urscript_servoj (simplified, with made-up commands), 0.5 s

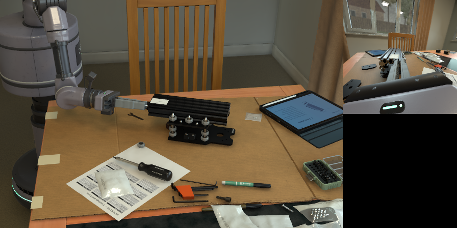R joints 77 80 80 96 93 -28, 380 -575 102, 92 -38 -1, -37 -89 28, 9. Torso joints 143. Camera 269 -1878 830, 14 85 -50, 99 -15 1
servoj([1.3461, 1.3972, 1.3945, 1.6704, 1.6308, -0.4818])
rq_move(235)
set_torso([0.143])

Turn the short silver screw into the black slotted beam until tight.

servoj([1.3455, 1.3910, 1.4015, 1.6728, 1.6233, 0.7051])
rq_move(241)
